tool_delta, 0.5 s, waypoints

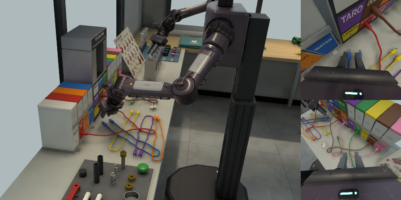R 30 606 1926, -50 74 -44, -66 0 75, 24. L -187 786 1428, -34 82 46, 80 0 60, 24. Base. Camera 1620, 2 44 90, 100 -5 0

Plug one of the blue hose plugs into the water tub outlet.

R500500500500500500500 L473496543501500500500 B500500500
